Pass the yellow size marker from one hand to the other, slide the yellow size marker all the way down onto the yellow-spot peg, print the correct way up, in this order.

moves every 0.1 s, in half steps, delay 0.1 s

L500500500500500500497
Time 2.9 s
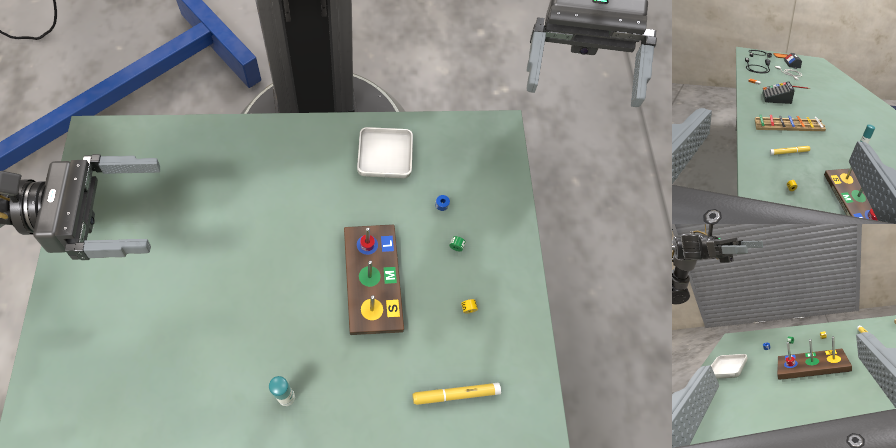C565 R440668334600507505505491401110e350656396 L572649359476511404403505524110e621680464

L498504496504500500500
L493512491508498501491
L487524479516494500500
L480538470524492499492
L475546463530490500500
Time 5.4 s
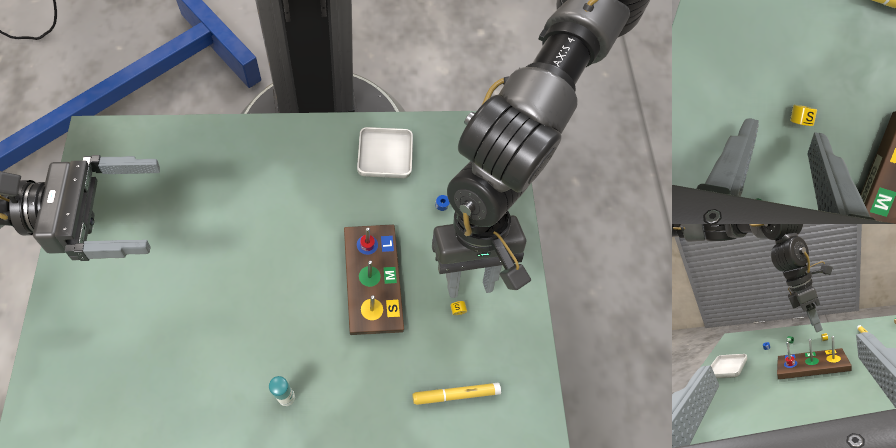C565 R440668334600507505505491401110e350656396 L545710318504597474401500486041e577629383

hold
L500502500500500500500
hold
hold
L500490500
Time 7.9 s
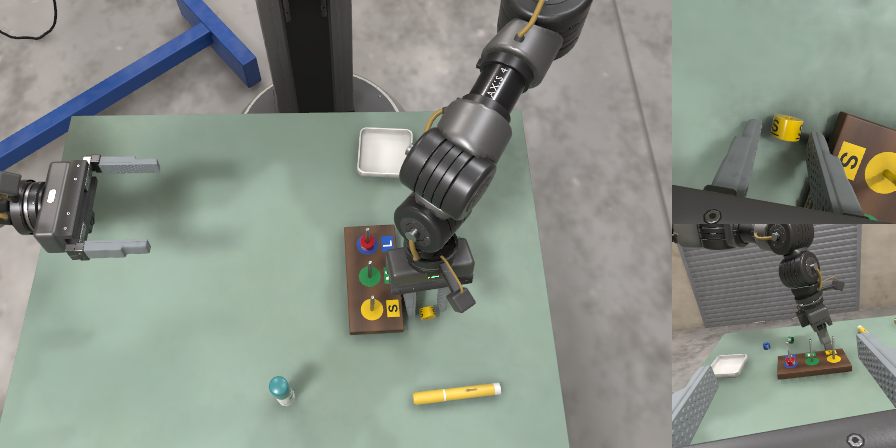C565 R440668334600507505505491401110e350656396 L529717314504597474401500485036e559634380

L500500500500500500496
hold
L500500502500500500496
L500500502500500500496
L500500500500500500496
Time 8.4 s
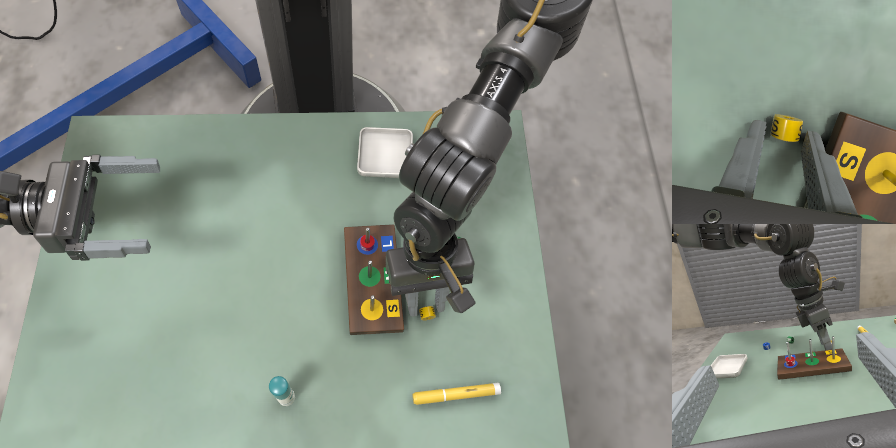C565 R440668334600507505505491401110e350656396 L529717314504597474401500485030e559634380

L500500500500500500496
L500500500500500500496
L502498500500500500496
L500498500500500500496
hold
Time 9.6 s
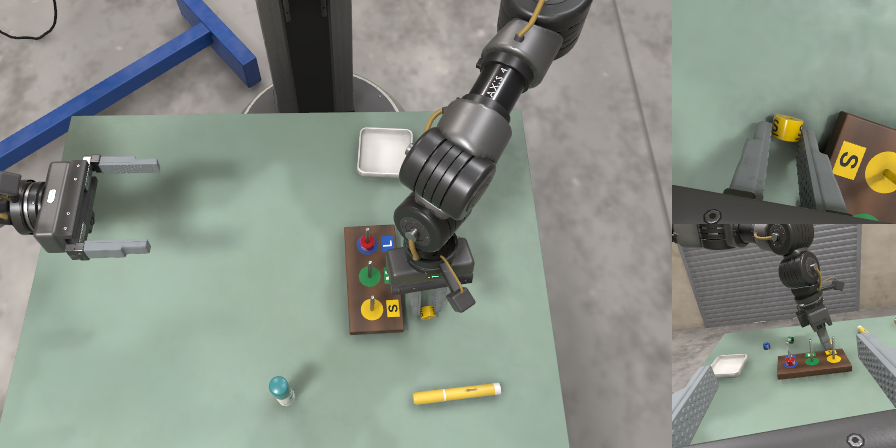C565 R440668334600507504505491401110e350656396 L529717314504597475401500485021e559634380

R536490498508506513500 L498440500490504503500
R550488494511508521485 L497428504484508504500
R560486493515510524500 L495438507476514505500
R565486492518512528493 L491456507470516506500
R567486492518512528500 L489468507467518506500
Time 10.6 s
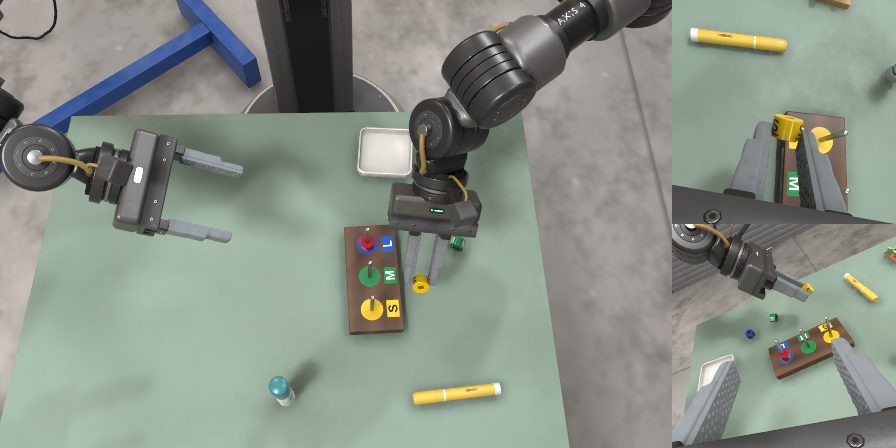C565 R469662330588547495486515402073e365648379 L525694317486576436401490510021e588629388

R564484494518512528500 L487468510467518506500e553518534
R564484494518512528493 L487468512467518508500e555524537
R564484494516512528500e583426455 L488468514467518508500
R564482494516512528493e586412461 L487466512465518506500
R564482496516512528500e587400469 L487464512465518506500
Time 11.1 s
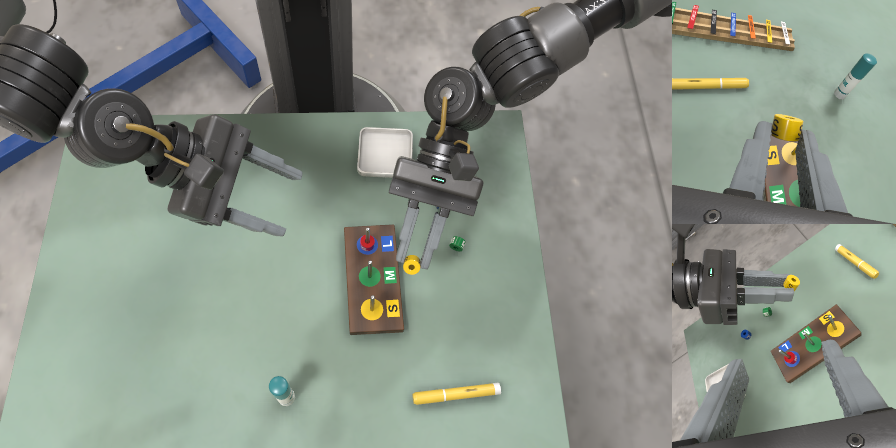C565 R486658328573568495471524407053e386633365 L522685320471553420405491529021e602634397

R562484496516512528492e598394480 L488464514465518506500
R562482494516512528500e603400489 L488464514465518508500
R562484496516512528494e613404500 L486464516465518506500
R564494498515512526500e620414509 L488464516465518506500
R564508498513510523500e623434517 L488466516467518506500
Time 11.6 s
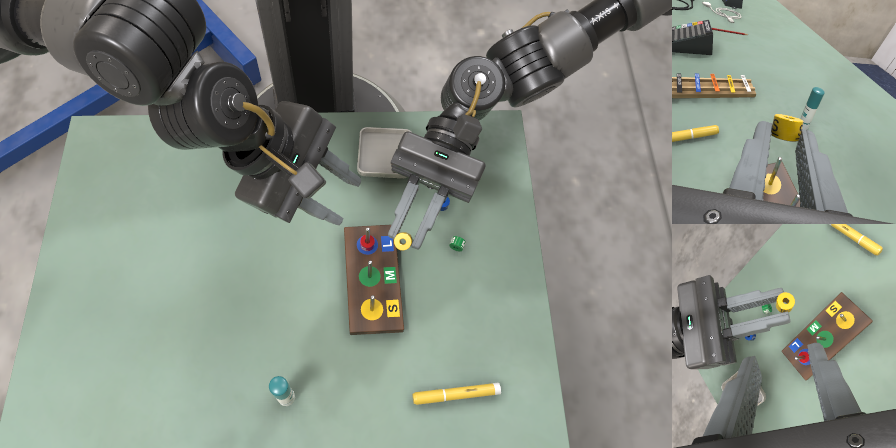C565 R501654327555583499456529415038e412607360 L519677323457528414410496544021e610644406

R554524497508508515500e597472514 L489470511470516506500
R538536499503504510500 L489476509474514505500
R522534499 L491482507482510504500
R510524499 L493490505488506501500
R504512501 L494494503
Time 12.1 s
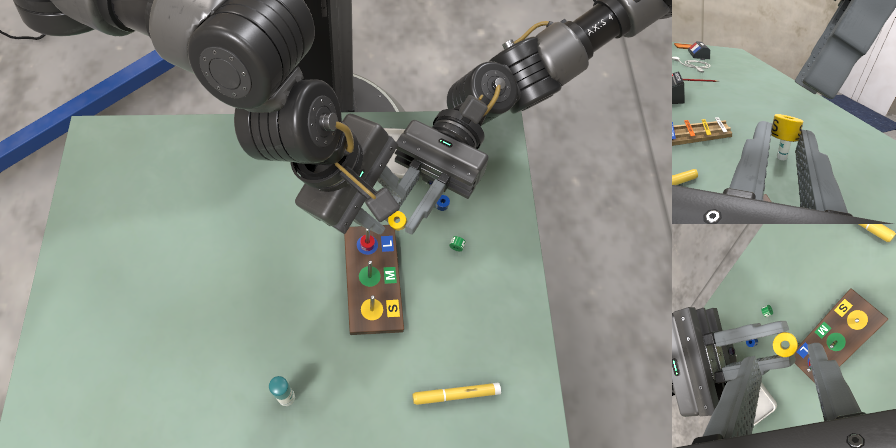C565 R514661327544590503448528419038e434600363 L516669327445504417417504555021e611651410

R502504502
hold
hold
R504506500502500500495 L500500500
R508514499
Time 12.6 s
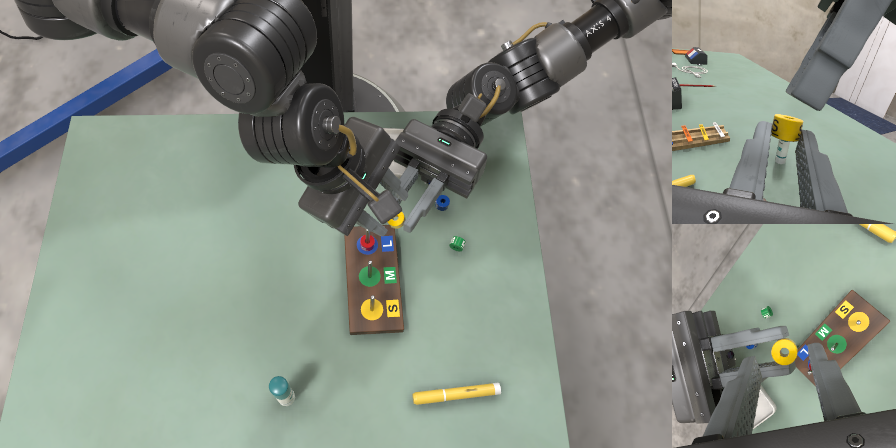C565 R514662327544590503448528419038e434601363 L516669327444503417417505556021e611652410

R510520501
R510520501500500500496
R508516501
R506512499
hold
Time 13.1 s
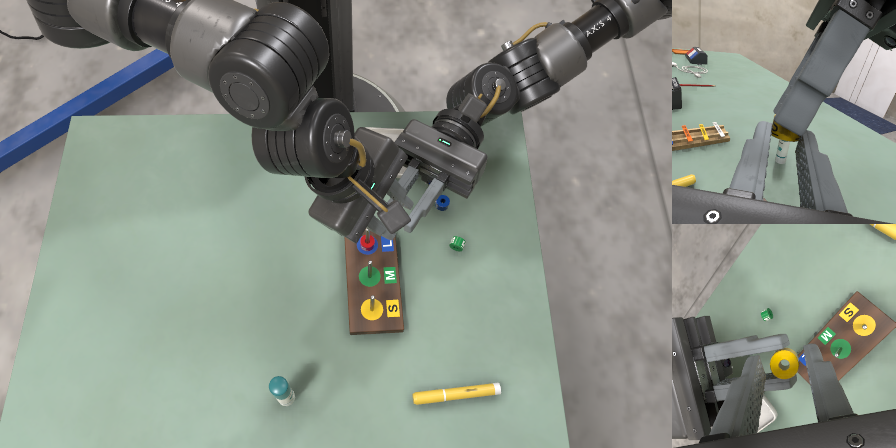C565 R517666327544590504448529420032e437604363 L516669327444503417417505556021e611652410

hold
R500500502
R500500502500500500496
hold
hold
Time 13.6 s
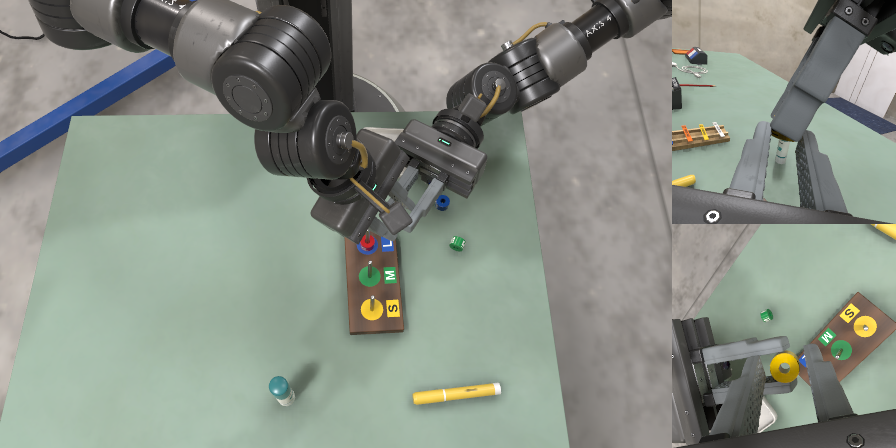C565 R517667327544590504448529420029e437605363 L516669327444503417417505556021e611652410

R500500500500500500496
hold
R500500500500500500496
hold
R500500500500500500496
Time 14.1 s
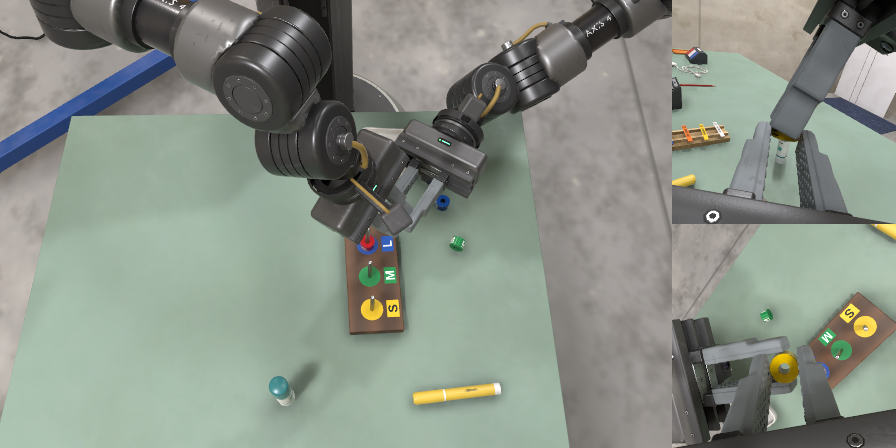C565 R517667327544590504448529420022e438605363 L516669327444503417417505556021e611652410

hold
R498498500500500500496
hold
hold
R500500500500500500505
hold
hold
L500500500500500500514
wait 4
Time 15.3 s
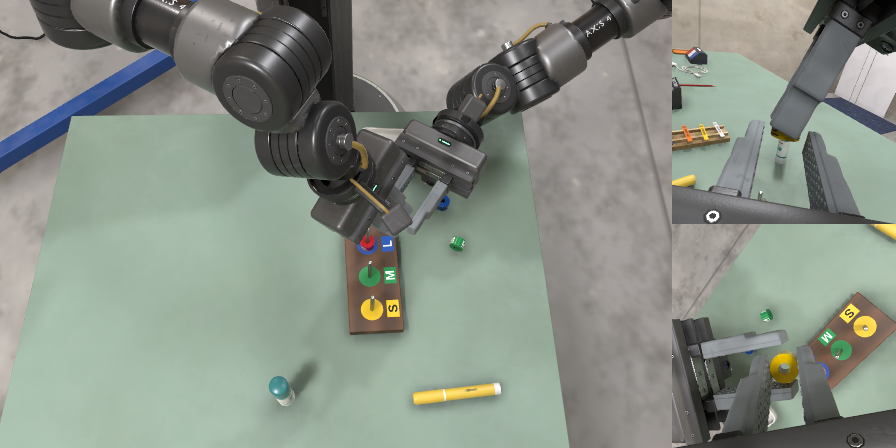C565 R517667327544590504448529420021e438605363 L516669327444503417417505556035e611652410

hold
L503500508
L510498517
R498504498498502502500 L522498533500500500503
R495512493497504504500 L538498550
R492528483493510507500 L550498562500500500513
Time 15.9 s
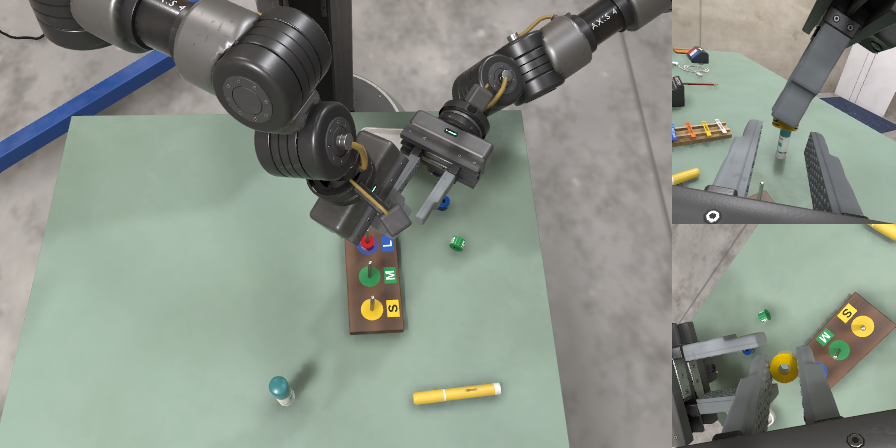C565 R517668326543590503447528420021e438605363 L519669332444503417417505556038e614652413

R489544473489516511500 L561498565
R483558464486520516500 L560498557498500500507e548482564
R481564458484524520500 L552498546
R481564458484524518500 L538498533500502500503
R481562464486522516500 L525500523
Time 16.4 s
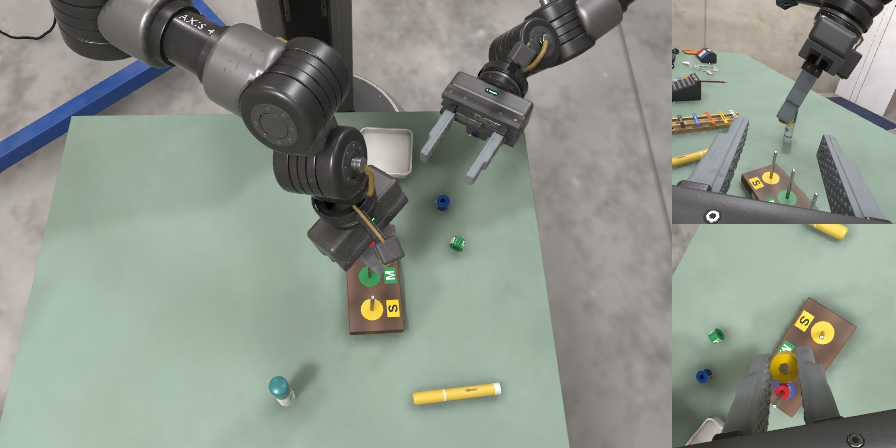C565 R513679319532594489434514426021e442609363 L533668345445503417417505555055e626649429

R484556472488518514500 L514500512
R490552481491512509500
R495540489495506505500
R495532495
R500520500
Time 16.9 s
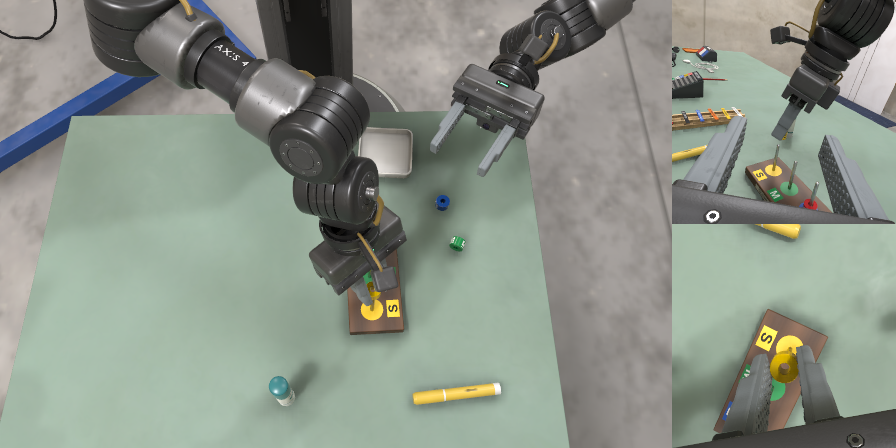C565 R510694312520595476423500436021e447617364 L536668349444503417417505556058e629648434

hold
hold
hold
R500502500
R500504500
R500508500
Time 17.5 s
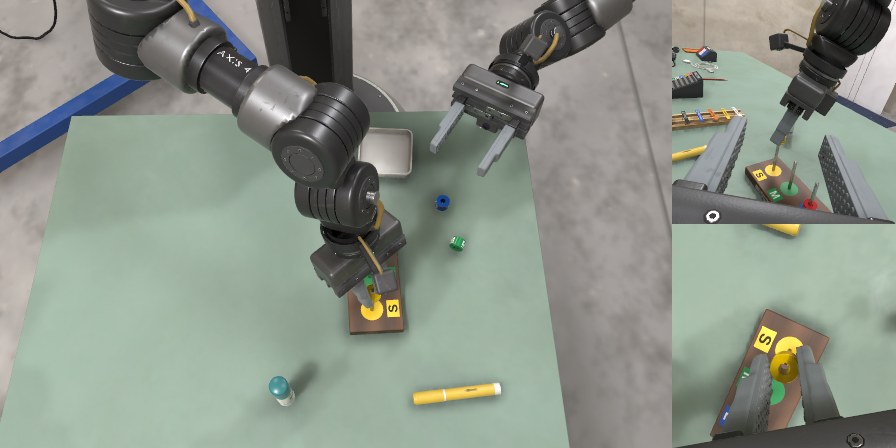C565 R510696312520595476423500436021e448618364 L536668349444503417417505556058e629648434

R500508500
R500508500
R500508500
R500508500
R500508500
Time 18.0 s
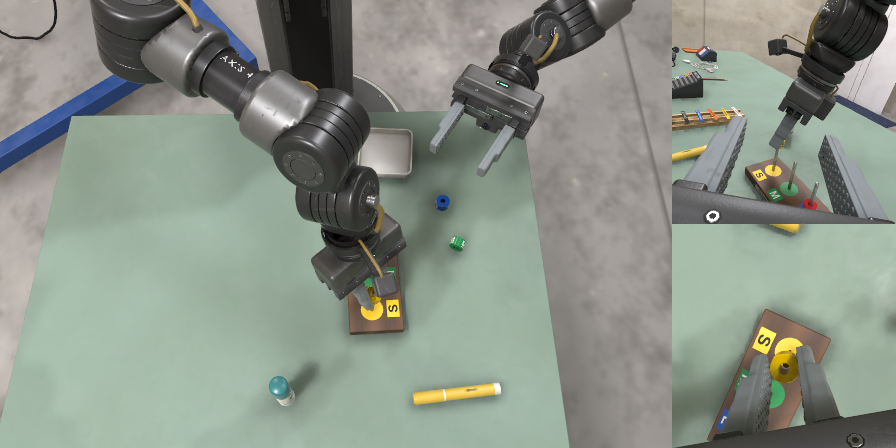C565 R510698312520595476423500436021e448620364 L536668349444503417417505556058e629648433

R500506500
hold
hold
hold
R498516500
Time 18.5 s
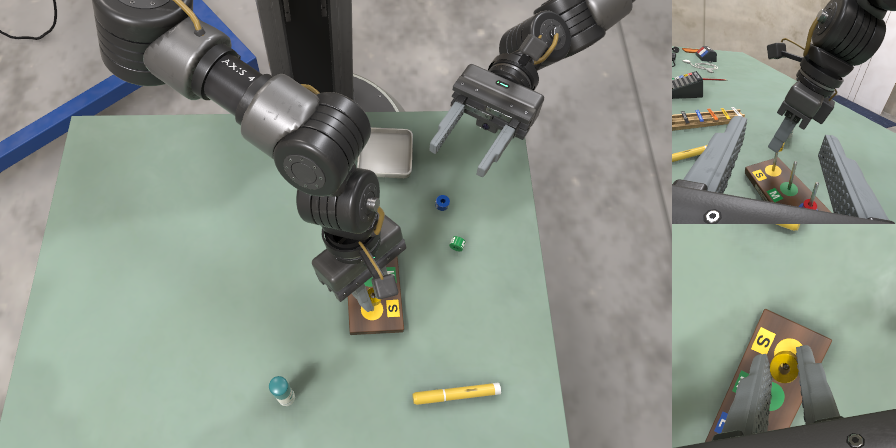C565 R510700312520595476423500436021e448621364 L536668349444503417417505556058e629648433

R498532500
R500546500
R500550500
R500544502
R500530500
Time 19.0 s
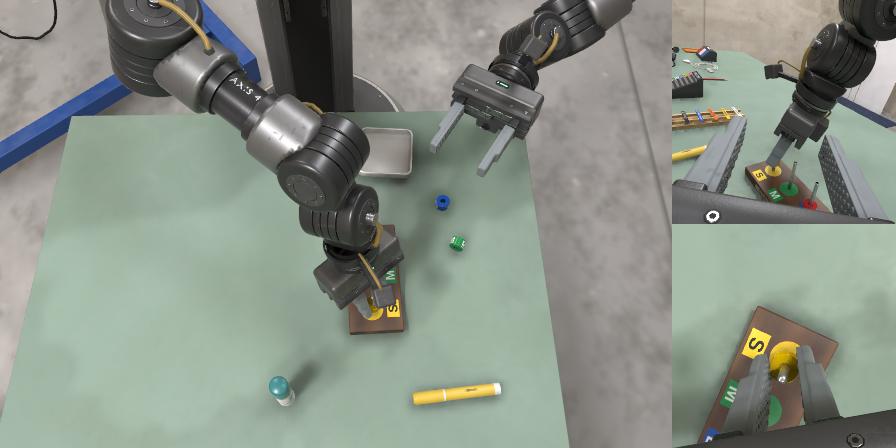C565 R510708312520595477423500436021e449626364 L536668349444503417417505556058e629648433

R500518500
R500510500
R500504500
hold
hold
R500502500500500500511
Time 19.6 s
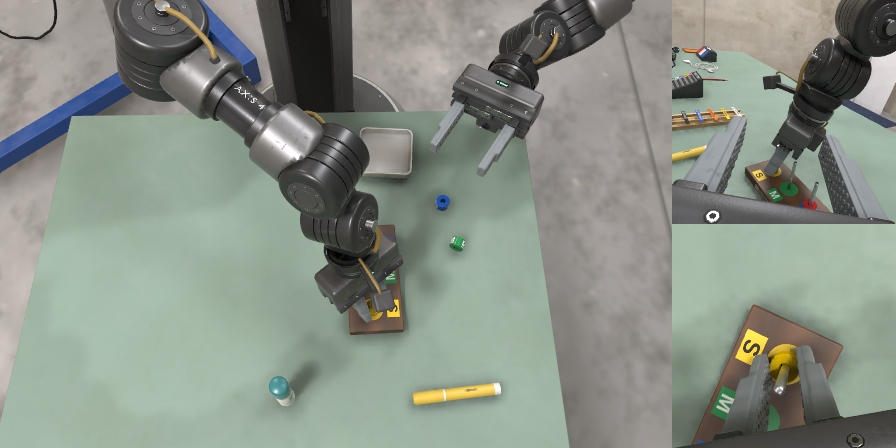C565 R510713312520595476423500436021e450629365 L536668349444503417417505556058e629648433

hold
hold
hold
R498492502
R498480502
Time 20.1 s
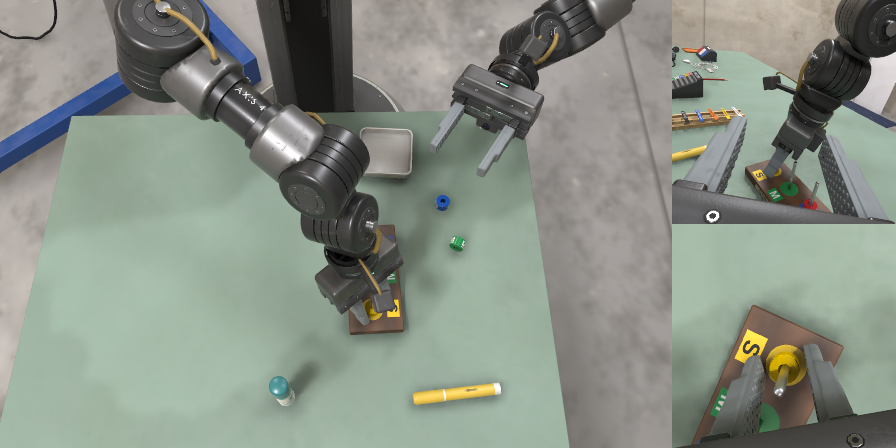C565 R510713312520595476423500436032e450630365 L536668349444503417417505556058e629648433

R498460500
R498438500500500500503
R495422505500500500514
R493412511
R490420513502500500519
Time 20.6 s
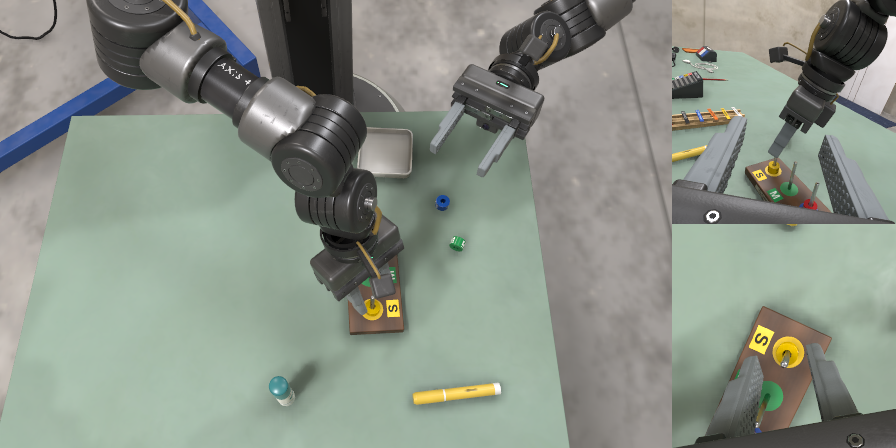C565 R510699313520595476423500436043e447621364 L536668349444503417417505556058e629648433

R489432511
R491450509500500500503
R495466507
R497480504
hold
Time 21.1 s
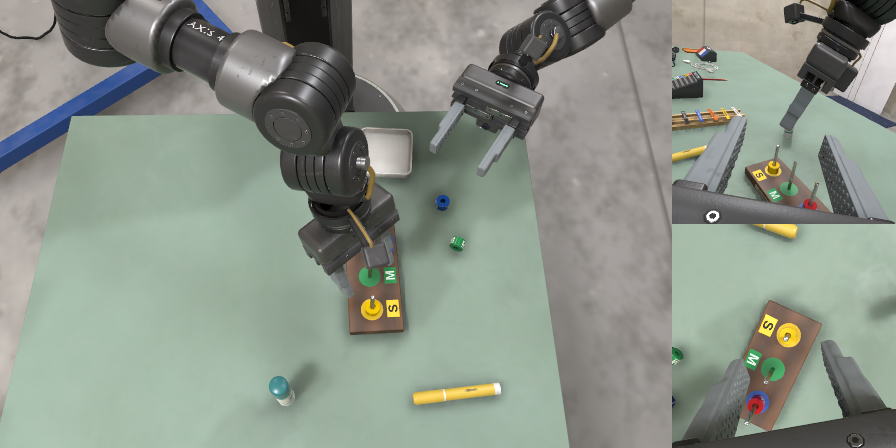C565 R507685315521595476423500436058e441611363 L536668349444503417417505556058e629648433

hold
hold
R500500500
hold
hold
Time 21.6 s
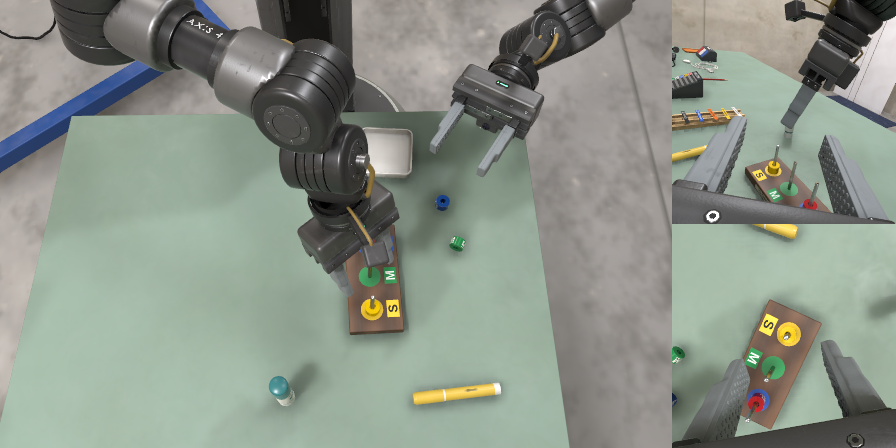C565 R507684315520595476423500436058e441610363 L536668349444503417417505556058e629648433

hold
hold
hold
hold
hold
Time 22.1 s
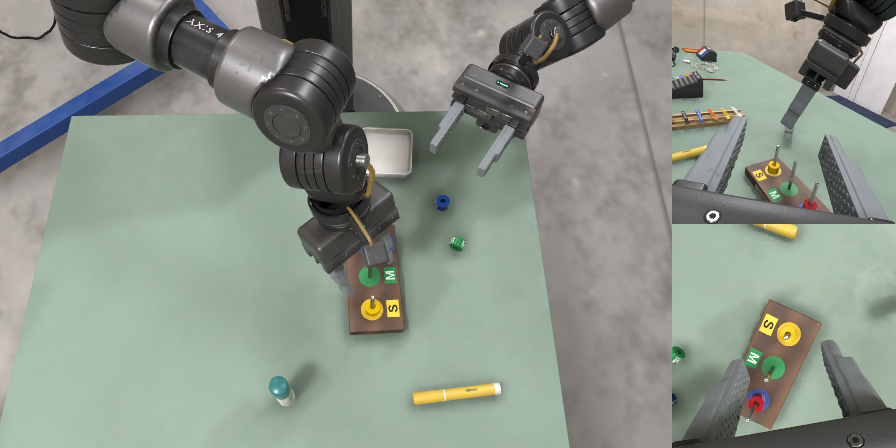C565 R507684315520595476423500436058e441610363 L536668349444503417417505556058e629648433

done
